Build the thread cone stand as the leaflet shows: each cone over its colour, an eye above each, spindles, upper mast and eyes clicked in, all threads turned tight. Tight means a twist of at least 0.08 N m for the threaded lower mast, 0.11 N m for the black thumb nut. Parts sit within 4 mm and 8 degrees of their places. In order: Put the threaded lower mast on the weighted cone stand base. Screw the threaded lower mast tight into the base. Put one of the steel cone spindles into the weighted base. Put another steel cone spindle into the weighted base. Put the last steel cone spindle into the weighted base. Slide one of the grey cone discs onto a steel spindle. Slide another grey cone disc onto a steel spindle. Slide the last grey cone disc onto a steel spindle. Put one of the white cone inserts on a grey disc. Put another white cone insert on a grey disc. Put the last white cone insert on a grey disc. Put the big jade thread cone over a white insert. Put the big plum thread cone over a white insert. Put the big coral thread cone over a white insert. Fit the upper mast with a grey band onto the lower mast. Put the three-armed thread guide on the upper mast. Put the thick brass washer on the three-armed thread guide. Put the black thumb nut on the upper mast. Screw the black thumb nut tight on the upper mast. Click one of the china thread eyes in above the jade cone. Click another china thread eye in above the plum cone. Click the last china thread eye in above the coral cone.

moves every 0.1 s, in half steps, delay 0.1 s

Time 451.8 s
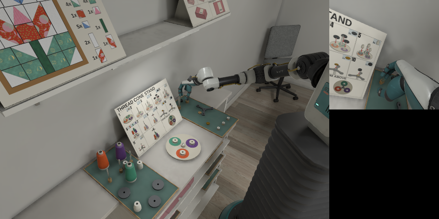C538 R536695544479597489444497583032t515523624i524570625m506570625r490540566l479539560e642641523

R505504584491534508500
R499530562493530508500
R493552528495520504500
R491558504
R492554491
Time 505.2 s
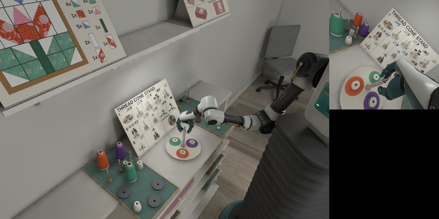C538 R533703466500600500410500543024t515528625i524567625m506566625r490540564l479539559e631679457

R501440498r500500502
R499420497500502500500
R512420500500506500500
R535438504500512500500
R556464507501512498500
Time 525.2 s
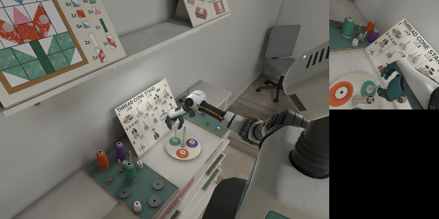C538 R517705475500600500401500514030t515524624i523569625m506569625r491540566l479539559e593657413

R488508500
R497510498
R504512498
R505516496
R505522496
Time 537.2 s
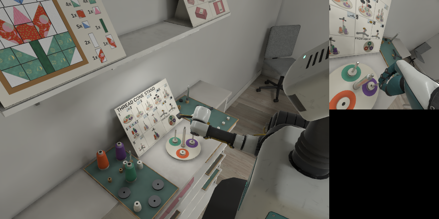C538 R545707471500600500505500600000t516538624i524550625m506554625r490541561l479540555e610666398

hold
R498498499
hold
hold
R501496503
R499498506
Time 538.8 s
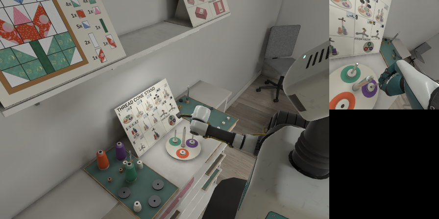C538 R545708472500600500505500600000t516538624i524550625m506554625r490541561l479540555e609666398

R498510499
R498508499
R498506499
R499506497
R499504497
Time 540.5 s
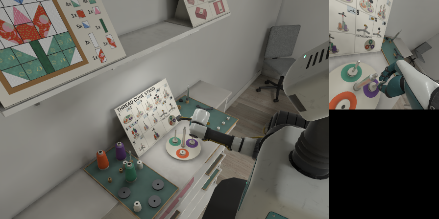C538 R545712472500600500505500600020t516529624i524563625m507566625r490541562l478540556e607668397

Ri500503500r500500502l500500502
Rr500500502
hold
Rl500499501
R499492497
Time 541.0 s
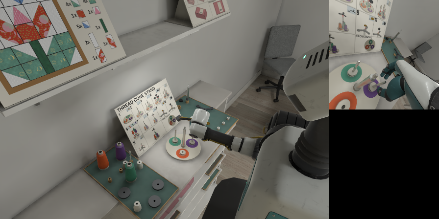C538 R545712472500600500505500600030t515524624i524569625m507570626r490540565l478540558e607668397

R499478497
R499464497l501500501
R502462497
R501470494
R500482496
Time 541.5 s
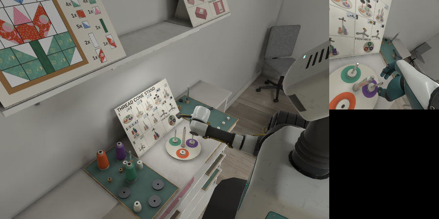C538 R545707472500600500505500600030t515524624i524569625m507570626r490540566l479540560e610665399

hold
hold
hold
hold
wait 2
R502494513
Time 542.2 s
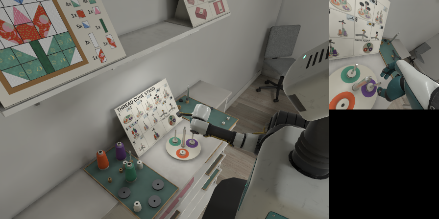C538 R545705472500600500505500600030t515524624i524569625m507570626r490540566l479540560e610665399

R503492527
R501496531
R499504522
R499510511
R499512502
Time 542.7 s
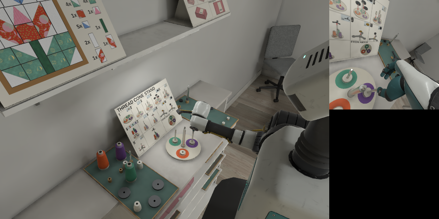C538 R546706478501600500505500600030t515524624i524569625m507570626r490540566l479540560e608664402

R500512496
R501516494
R501522494
R500526496t501497501
hold
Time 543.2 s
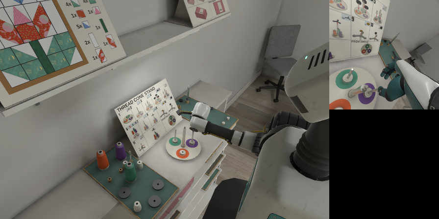C538 R545707477500600500505500600027t513527623i524569625m507570626r490540566l479540560e607664401

Rt503496502
Rt503495502
Rt503494502
Rt504494502
R502512497t502498501m500498499
R502488497t502501500i499499500m500497499r500500498l500500498
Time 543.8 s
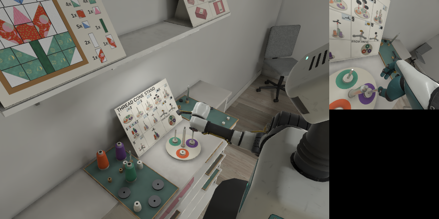C538 R545707477500600500505500600028t513526624i524569625m507570626r490540566l479540560e607664402

R486470508t502502500r500500497
R455458530t501503500r500500497l500500497
R422462527502498501500i500499500m500499500r500501498
R398476502500496500500t500500501i501498501m500499501r500500503l500499502
R391488470500494500500t500502500i500499500m500499500r500500503
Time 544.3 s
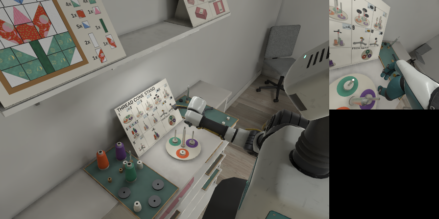C538 R536701482500600499504501600024t515528624i523568625m507567625r490540562l479540557e591666403

R390492447503494499500t500499500i500499500r500500503
R399494435503494499500
R402494430502494501500
R403492428500494500500m500501501
R401492427500492500500
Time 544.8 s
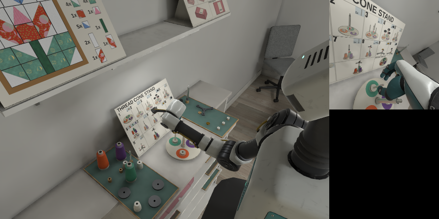C538 R510700468500600500499500600024t515527624i523567625m506566625r490540566l479539559e566671389

R400492429500492500500
R400494429
R402492430499494502500
R404492429499494502500
R405492432502492501500
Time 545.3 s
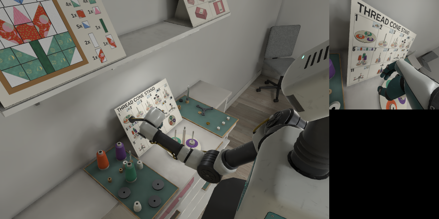C538 R485699451500600499493501600024t515527624i523567625m507567626r490540566l479539559e546668376

R405494432502494501500
R412500436500494500500
R426506444500494500500
R448518461
R473528478
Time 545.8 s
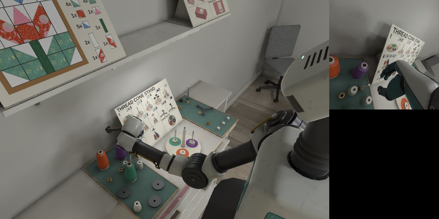C538 R464699437501600500488500599024t515527624i523567625m507567626r490540566l479539559e533661368

R493528492
R502516497
R501502498
hold
hold
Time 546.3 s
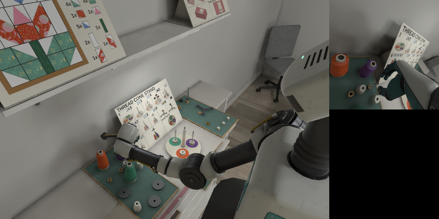C538 R462704435500600500488500599024t515527624i523567625m507567626r490540566l479539559e533660368

hold
hold
hold
R504496498
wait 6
R498512499
R497528501
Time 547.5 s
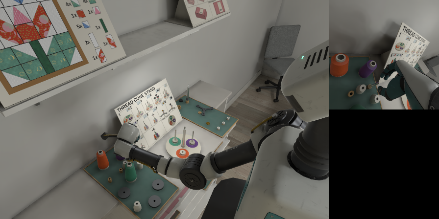C538 R462704435500600500488500599024t515527624i523567625m507567626r490540566l479539559e533661368

R498538499
R498536499501498503500
R499530497
R501524498
R500510496
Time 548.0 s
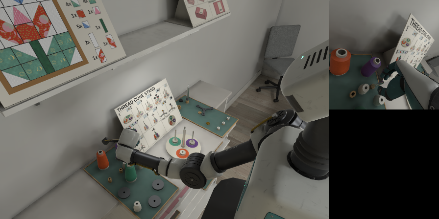C538 R461713436499600500487500599024t515527624i523567625m507567626r490540566l479539559e533661369

hold
hold
R501496498t500504500i500496500m500494500
hold
Rt500504500i500495500m500494499
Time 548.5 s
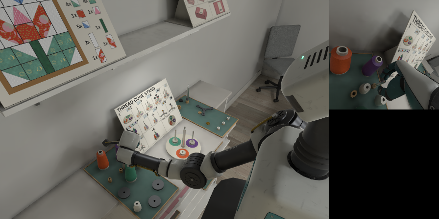C538 R461714435499600500487500599020t515529624i523565625m507564626r490540566l479539559e533661369

Rt500504500i500495500m500494499
Ri500495500m500495500
Rt500504500i500495500m500496500
Rt500504500i500495500m500495500
Rt500504500i500495500m500495500
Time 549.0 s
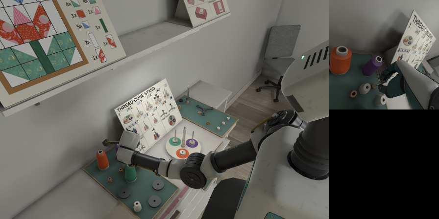C538 R461714436499600500487500599007t515535624i524557625m507556625r490540566l479539559e533661369

Rt500504500i500495500m500495500
Rt500502499i500499499m500499499
Rt500504498i500499499m499499498r500500498l500501498
Ri500500499r500500497
Rt499505499i500498500m500496499l501500497
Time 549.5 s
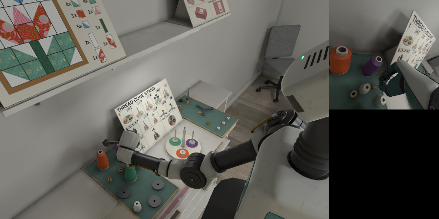C538 R461714436499600500487500599001t516538624i524553625m506553625r490540565l478539558e533661369

Rt499503500r500500497l501501498
Rl500501498
Rt499504499r499501498
R502484497
R501460498
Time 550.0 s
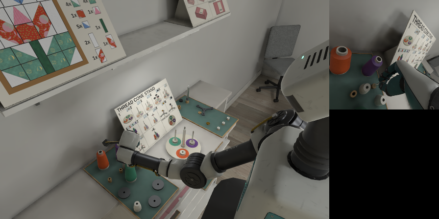C538 R461714436499600500487500599000t516538624i524552625m507552625r490541561l478540555e534661368

R507448499500494500500
R524450502500482500500
R541466505501470498500
R546476508501462498500
R547488511500458500500
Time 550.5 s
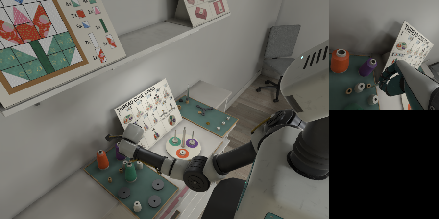C538 R466705437500600500474500596000t516538624i524552625m507552625r490541561l478540555e540667367

R545492510500456500500
R548494509500458500500
R546494508500458500500
R546496508500458500500
R546494508500458500500
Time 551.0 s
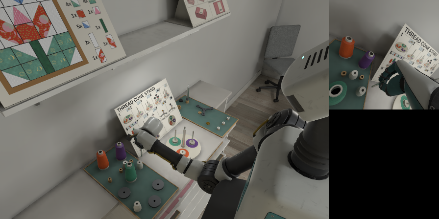C538 R478704439500600500441500581000t516538624i524552625m507552625r490541561l478540555e555674372

R546494508500458500500
R546494508500458500500
R546496508500458500500
R548496509500458500500
R545496510500458500500
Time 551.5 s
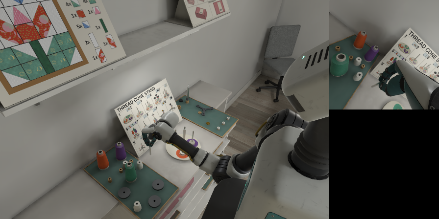C538 R489704442500600500416500554000t516538624i524552625m507552625r490541561l478540555e571676382

R545494510500458500500
R546494508500458500500
R548494509500458500500
R546496508498458499500
R547496511498458499500
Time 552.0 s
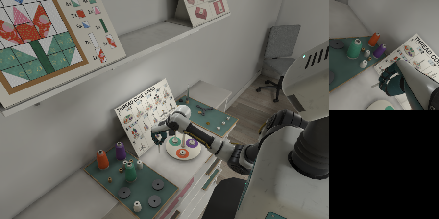C538 R500703445500600501402500521000t516538624i524552625m507552625r490541561l478540555e588671395

R545496510499458502500
R545496510499458502500
R546496508500458500500
R546494508500458500500
R546496508498458499500
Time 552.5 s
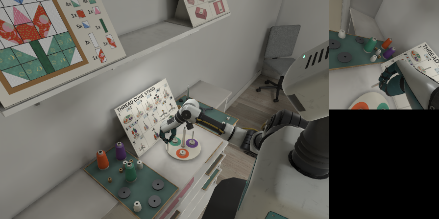C538 R512703447500600501401500485000t516538624i524552625m507552625r490541561l478540555e600661407

R545496510498458499500
R545496510500458500500
R545498510500458500500
R546500508500458500500
R546504508498458499500
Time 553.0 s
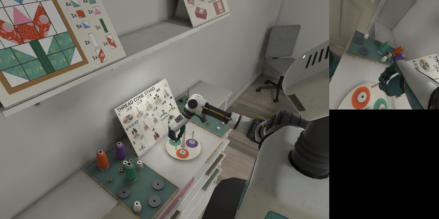C538 R523703450500600500413500451000t516538624i524552625m507552625r490541561l478540555e604654414

R537510507500464500500
R528520504500476500500
R516522500501488498500
hold
R501502498
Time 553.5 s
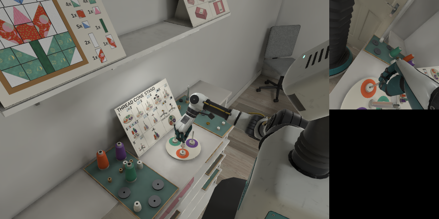C538 R531707452500600500426500433000t516538624i524552625m507552625r490541561l478540555e603653415

hold
hold
hold
hold
hold
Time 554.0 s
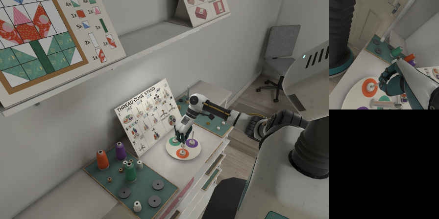C538 R531708452500600500426500433000t516538624i524552625m507552625r490541561l478540555e602653414

R498500496t500504499
R498504496
R498508496
R499508497
R499506497
R499506497
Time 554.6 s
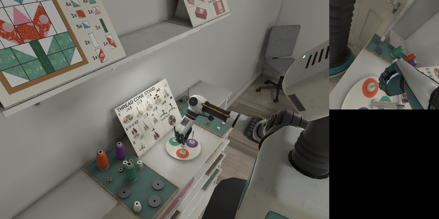C538 R530710452500600500426500433000t516538624i524552625m507552625r490541561l478540555e601655414

hold
hold
hold
R501500498
R501506498t500503499
Rt500501500i500499500m500499500
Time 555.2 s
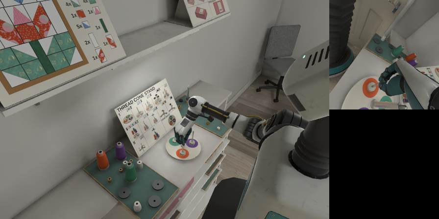C538 R530712452500600500426500433000t516538624i524552625m507552625r490541561l478540555e601655413

Rt500499500i500501500m500501500
Rt500497500i500504500m500504500
Rt500495500i500506500m500505500
Rt499485500i501516500m500518499r500500502l500500502
Rt499489500i500514500m500514500r500499503
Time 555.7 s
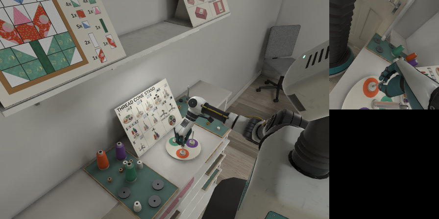C538 R530712452500600500426500433014t516531625i524560625m507560625r490541561l478540556e601656413

hold
Rt500499500i499503500r500500502l500500501
Rr500500502l500500501
hold
R499496497
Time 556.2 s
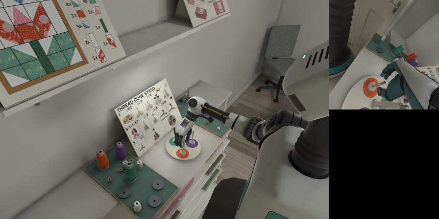C538 R530712452500600500426500433030t515524625i524569625m507570625r490540565l478540558e601656413

R499492497r500500501l501499501
R499478497
R501464498
R503462499l501499501
R503470499
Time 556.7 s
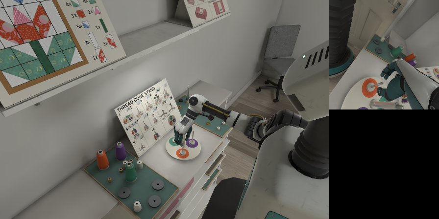C538 R530707452500600501426500433030t515524625i524569625m507570625r490540566l479539559e603653415

R502482501
hold
hold
hold
hold
hold
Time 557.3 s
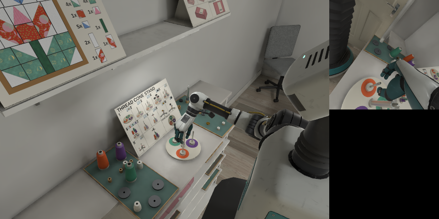C538 R531705452500600500426500433030t515524625i524569625m507570625r490540566l479539560e603652415

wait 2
R489494487
R478492478
R477496475
R482504483
R490510490
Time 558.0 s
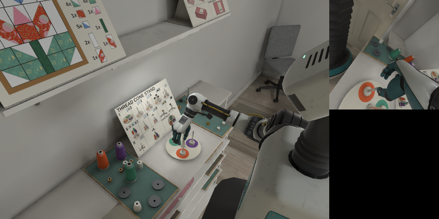C538 R527705448500600500426500433030t515524625i524569625m507570625r490540566l479539560e601655414

R496512495
R501512498
R504516498
R504520498
R503524499
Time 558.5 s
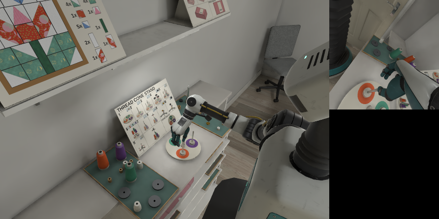C538 R527707448500600502426501433028t515526624i524569625m507570625r490540566l479539560e600656413

R501524498t500497501
Rt500496501
Rt500495501
hold
Rt500495502
R501510498t500480502i500513500m499513500
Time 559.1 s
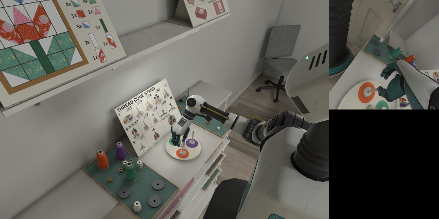C538 R527707448500600502426502433028t515527623i524569625m507570625r490540566l479539560e600656413

R502490497495500501500t500470500i500519500m499519500
R492472486t500468499
R472456464t500483499
R453464437499502502500t500502500
R443488415500506500500t500509501
